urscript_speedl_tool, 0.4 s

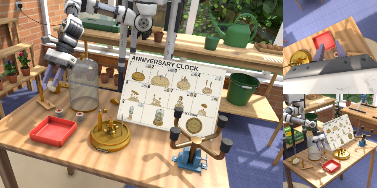R -314 375 696, -28 78 -56, -90 -1 44, 36. Base. Camera 567, 4 50 87, 100 -9 0

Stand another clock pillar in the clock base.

speedl(in_tool([-0.087, 0.223, 0.010, -0.22, 0.05, 0.29]), a=5)
rq_move(171)
set_base([0.000, 0.000, 0.000])
